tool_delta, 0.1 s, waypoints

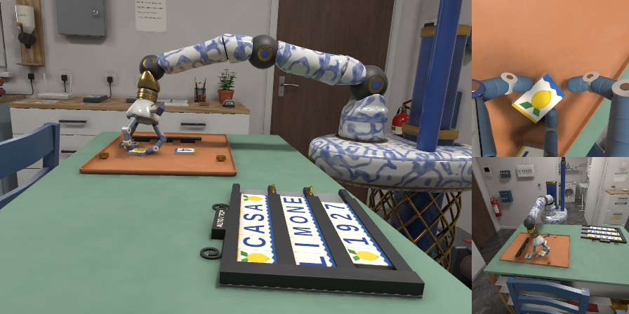R -271 246 1002, -11 92 -37, -97 -19 -17, 49, tips 0 -33 134, 27 16 133, -29 18 134. Base. Camera 259, 1 24 97, 100 -4 0

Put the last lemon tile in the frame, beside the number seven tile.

R504501495498499499481t500503500i495497498m507495497 B500500500
